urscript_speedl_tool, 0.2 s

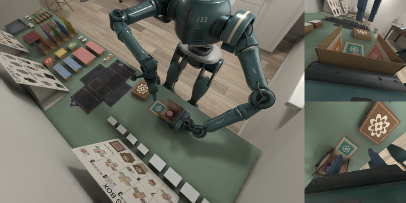R -53 707 462, 1 100 -1, -22 1 98, 77. L 23 788 372, -74 22 64, 66 1 75, 100. Base. Camera 1643, -7 87 49, 100 8 0

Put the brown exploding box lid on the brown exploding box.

speedl(in_tool([0.070, 0.119, 0.015, -0.02, 0.02, 0.72]), a=5) # right
rq_move(63) # right
speedl(in_tool([0.000, 0.000, 0.000, 0.00, 0.00, 0.00]), a=5) # left
rq_move(35) # left
set_base([0.000, 0.000, 0.00])
